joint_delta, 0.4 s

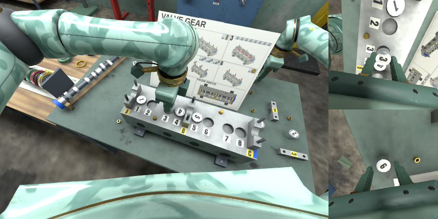R joints 80 48 -79 49 -126 95 85, 573 -485 43, -1 0 -100, -92 39 1, 50. L joints 98 7 -92 107 122 -107 20, 371 -35 153, 0 1 -100, 92 -39 0, 34. Torso joints 301. Base. Head -3 61. Camera 147 -4 518, 48 -3 -87, -6 -100 0

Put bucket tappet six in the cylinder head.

R482495507492505476507460 L475501488499467511495490 B500500500
